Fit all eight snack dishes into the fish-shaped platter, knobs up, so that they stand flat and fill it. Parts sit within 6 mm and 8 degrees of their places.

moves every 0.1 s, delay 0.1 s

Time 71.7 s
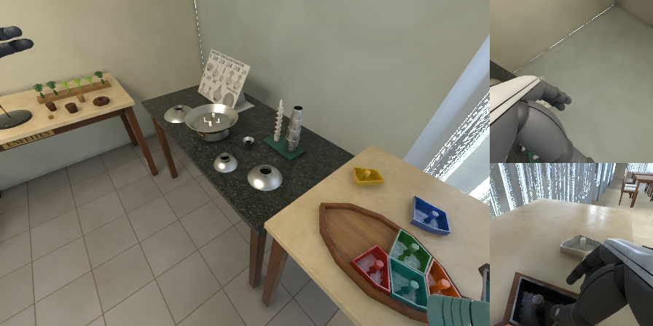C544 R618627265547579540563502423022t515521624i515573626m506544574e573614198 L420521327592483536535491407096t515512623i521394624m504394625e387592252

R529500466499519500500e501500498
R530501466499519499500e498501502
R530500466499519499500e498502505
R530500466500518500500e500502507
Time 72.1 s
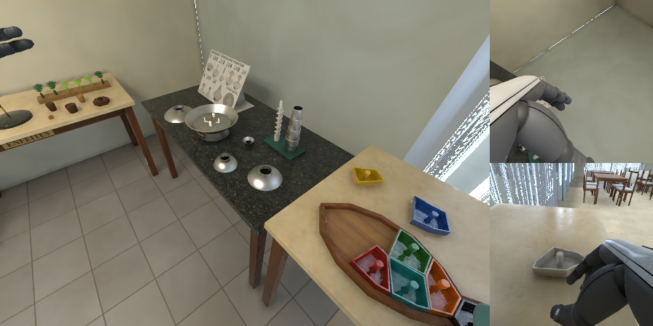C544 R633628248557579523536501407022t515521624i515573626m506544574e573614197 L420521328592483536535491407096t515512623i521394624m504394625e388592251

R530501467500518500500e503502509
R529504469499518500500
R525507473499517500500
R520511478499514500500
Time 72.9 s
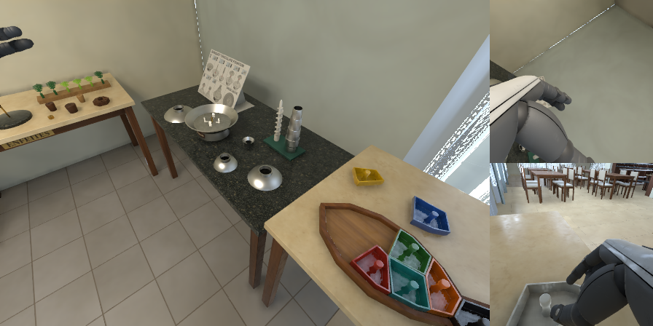C544 R652633226561579498496500400022t515521624i515573626m506544574e575615203 L420521327592483536535491407096t515512623i521394624m504394625e387592252

hold
hold
R506505499t500503500i500496500
R512511499t500505500i500494500
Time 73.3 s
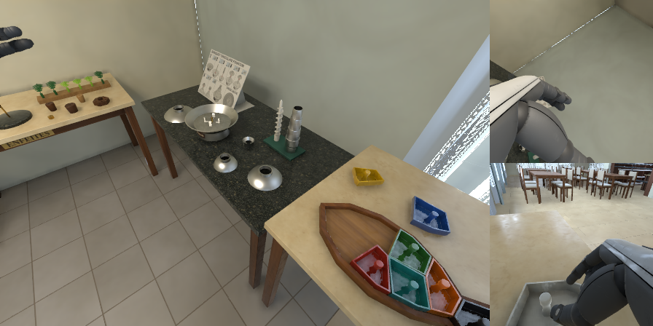C544 R652634226561579497495500400022t515521624i515573626m506544574e575615203 L420521327592483536535491407096t515512623i521394624m504394625e387592252

R516514500t500505500i500494500
R515515500t500505500i500494500
R511512499500499500500t500504500i500494500
R507507499t500504500i500494500
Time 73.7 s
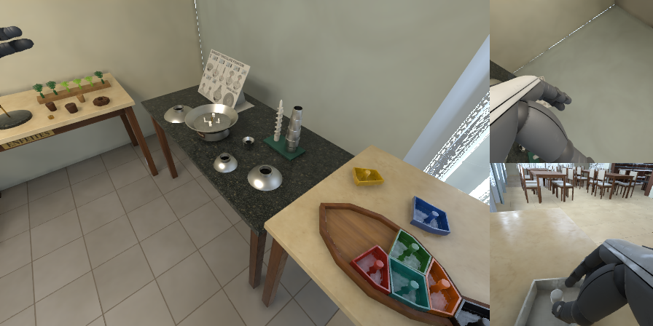C544 R658640226561579497495500400013t515527624i515567626m506544574e577615205 L420521327592483536535491407096t515512623i521394624m504394625e387592251

R504503500t500504500i501493500
Rt500504500i501493500
Rt500505500i500498499
Rt500503499i501495498
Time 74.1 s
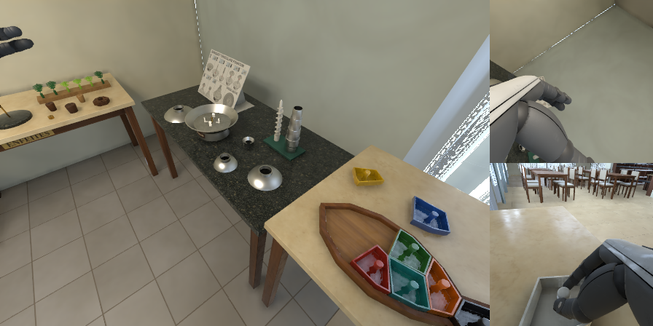C544 R660641226561579498496500400007t516530625i516561626m506544574e578614205 L420521327592483536535491407096t515512623i521394624m504394625e387592252

Rt500509497i501490496m500500498
Rt501514495i502484494m500500497
Rm500500497
Rt501514496m500500497
Rm500500497
Rm500500497
R500499500m500500497
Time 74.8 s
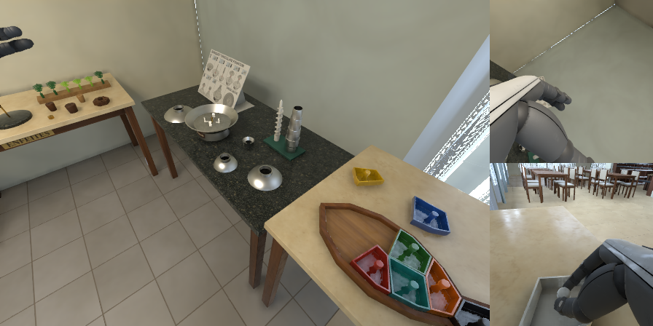C544 R660642226561579498496500400005t515532624i516559625m506544570e578614205 L420521327592483536535491407096t515512623i521394624m504394625e387592251

R500493500e504498498
R499485500m500500497e506498497
R497473504500498500500e504499500
R494464508500494500500e498502506
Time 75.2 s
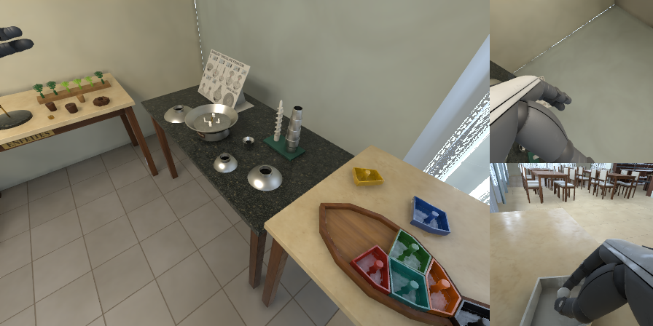C544 R659639226561579498496500400005t515531624i516559625m506544567e579614204 L420521328592483536535491407096t515512623i521394624m504394625e387592251

R489465515500488500500m500500497
R484473520500484500500
R482483523500482500500
R482491524500481500500
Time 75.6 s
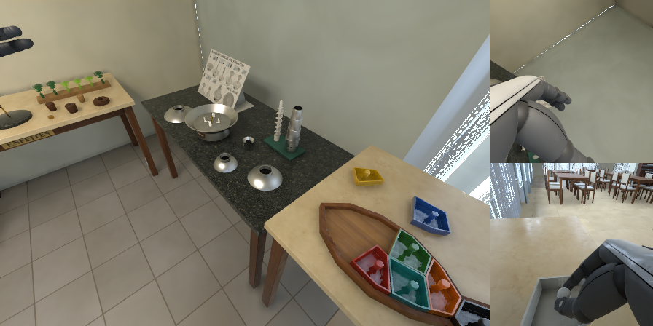C544 R655625232560579507512500401005t515531624i516559625m506545564e578614204 L420521327592483536535491407096t515512623i521394624m504394625e387592251

R481497525500481500500e497496483
R481499526500480500500e499496482
R481500527500480500500e497497486
R480500528500481500500e496498490
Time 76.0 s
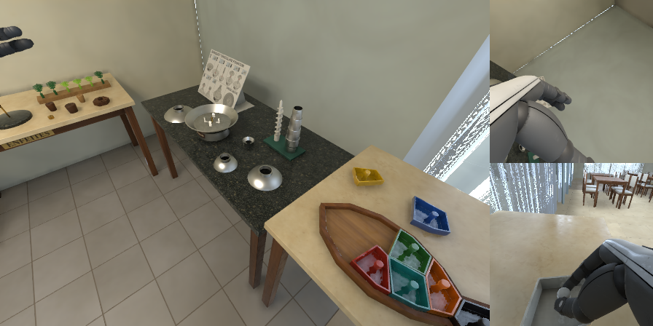C544 R646623245555579525542500409005t515531624i516559625m506544563e576613198 L420521327592483536535491407096t515512623i521394624m504394625e387592252

R480500527500481500500
R481499527500481500500
R481499527501481500500
R481500528501480500500t502515495i502486495
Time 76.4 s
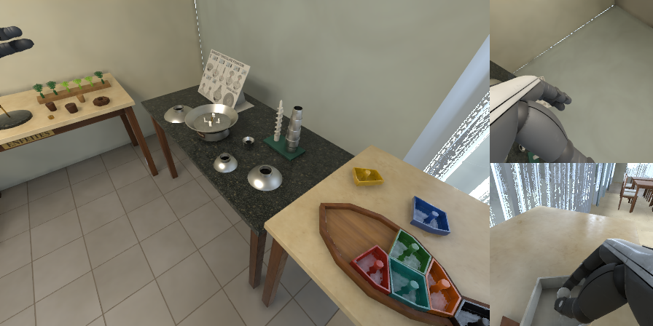C544 R637623257546579539565499424005t515531624i516559625m506544563e574613194 L420521328592483536535491407096t515512623i521394624m504394625e387592252

R481500528500480501500
R481499527500481500500
R481499528500481500500
R481500528500481500500
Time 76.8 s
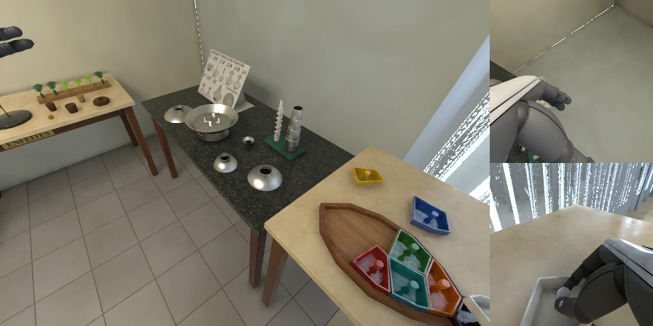C544 R630623268535579550582500443005t515532624i516559625m506544563e575612192 L420521328592483536535491407096t515512623i521394624m504394625e387592251

R481500528501480501500
R481499527501480501500
R481499527500481500500
R481499528500481500500
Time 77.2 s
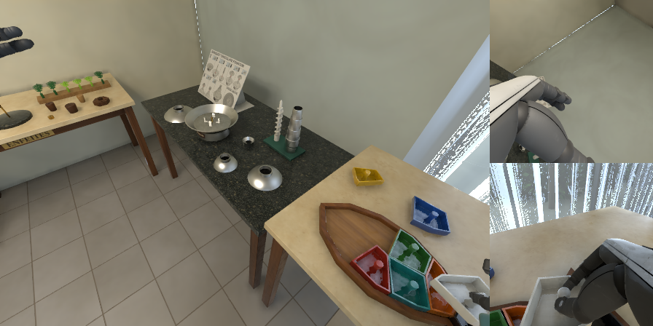C544 R621623280519579558595500469005t515532624i516559625m506544563e578611192 L420521328592483536535491407096t515512623i521394624m504394625e387592251

R482500529500481500500
R482500529501481500500e518497507
R481499529501481500500e520496508
R481499528500480500500
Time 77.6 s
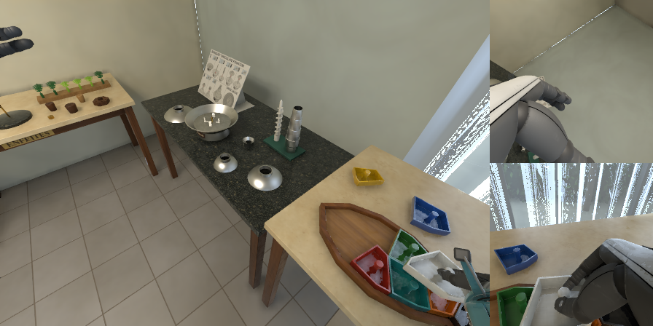C544 R611623294501579561600500499005t515532624i516559625m506544563e584610195 L420521327592483536535491407096t515512623i521394624m504394625e387592251

R481499529500480500500
R481499529500481501500
R482499529500481501500
R482499529501480500500
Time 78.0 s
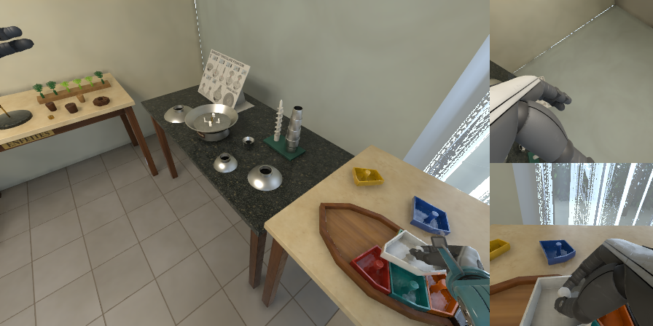C544 R602623306483580558596500527005t515532624i516559625m506544563e591609201 L420521328592483536535491407096t515512623i521394624m504394625e387592251

R481500529501480500500
R481499529500481500500
R481499530500481500500e519492525
R481499530501481500500e518490526
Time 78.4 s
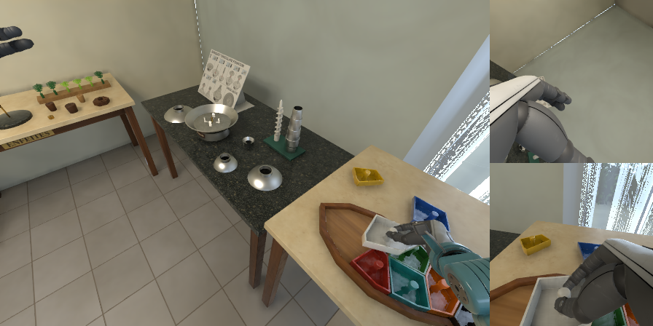C544 R594623318468580551585500553005t515532624i516559625m506544563e598607209 L420521328592483536535491407096t515512623i521394624m504394625e387592251

R482500530501481501500
R482500529500481501500
R482503528500480500500
R483506527500481500500
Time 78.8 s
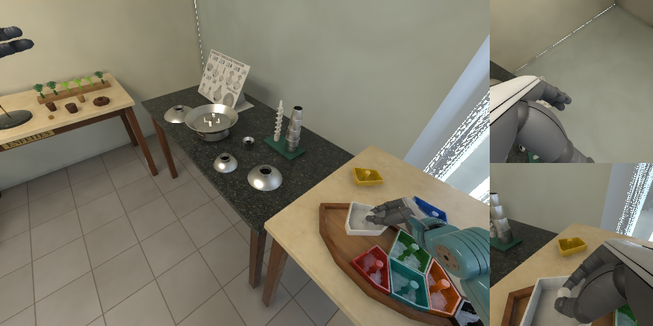C544 R585624330454579540567500575005t515532624i516559625m506544563e605603221 L420521328592483536535491407096t515512623i521394624m504394625e387592251

R485513524500483500500
R487518520501485500500t503514496m500501500
R492519512501491500500
R497516505500497501500
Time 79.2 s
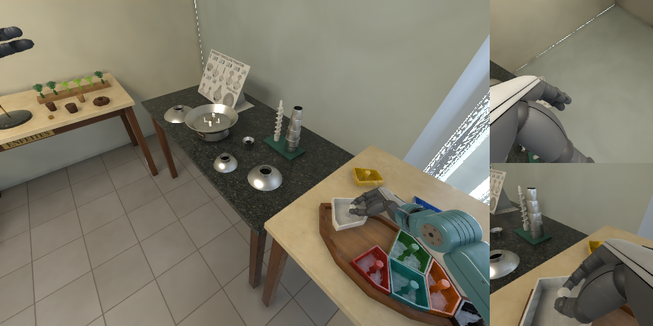C544 R579630339447579529547500588005t516532624i516559625m506545563e607600231 L420522328592483536535491407096t515512623i521394624m504394625e387592251

R499509501
R499503500500500500500
R500500500
hold
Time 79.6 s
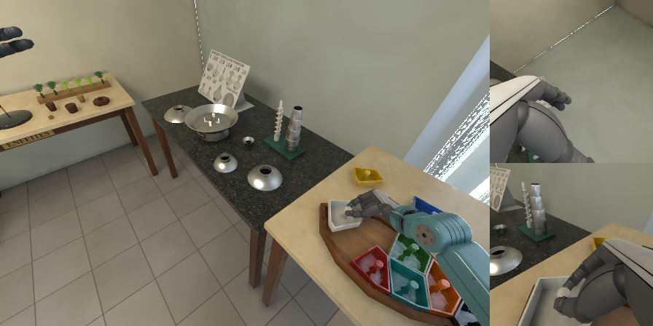C544 R579633340446579528546500589005t516532624i516559625m506545563e606600233 L420521328592483536535491407096t515512623i521394624m504394625e387592251

hold
R501501499500499500500
R501503498500498500500
R501504498500498500500
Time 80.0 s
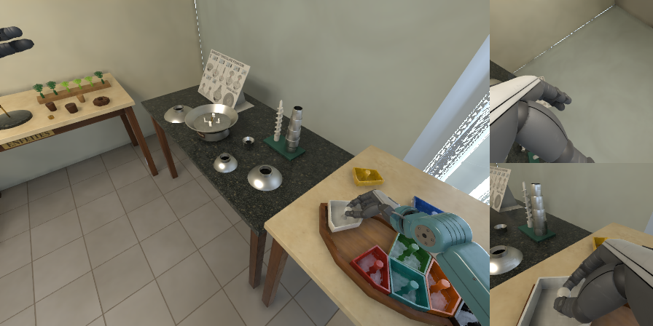C544 R579634340446579527545500589005t516532624i516559625m506545563e606600233 L420522328592483536535491407096t515512623i521394624m504394625e388592251

R500505499
R499505500
R499506500
R500506500
